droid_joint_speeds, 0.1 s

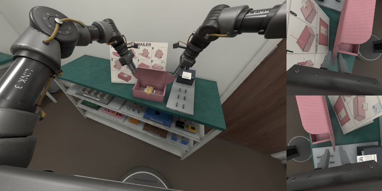R joints 124 15 -129 76 -46 42 -99, 646 -135 164, 9 30 -95, 98 -17 4, 30. L joints 114 9 -139 52 -32 63 -119, 696 129 139, -4 -45 -89, -98 18 -4, 20. Torso joints 587. Base. Head 6 46. Camera 131 8 484, 70 7 -71, 11 -99 0

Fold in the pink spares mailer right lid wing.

[-0.13, -0.03, 0.02, 0.00, 0.05, -0.12, 0.03, 0.73, 0.10, -0.13, -0.25, 0.04, -0.10, -0.08, -0.04, 0.82, 0.001, 0.000, 0.000, 0.00, 0.00, 0.00]
